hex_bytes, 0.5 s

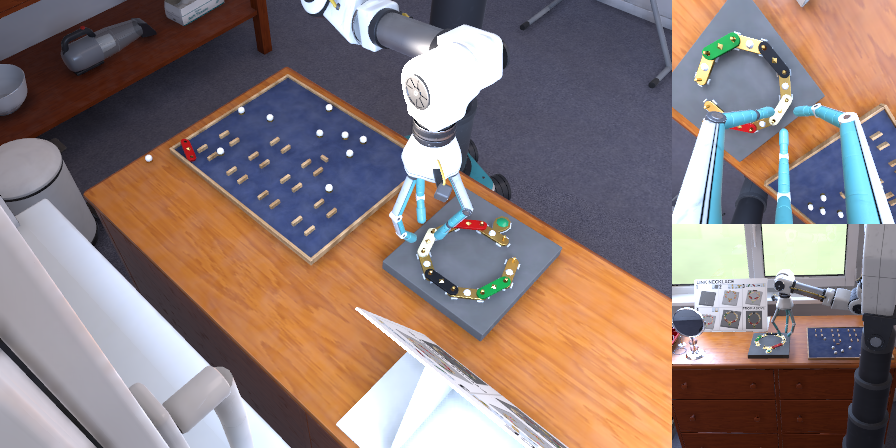R 123 779 619, 2 100 -3, -90 3 43, 34, tips 0 -23 199, 21 12 199, -21 12 199. Base. Camera 837, -2 78 63, 100 3 0

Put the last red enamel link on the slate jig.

775D997967427D85B1CD5800800800800800800800800800800800800
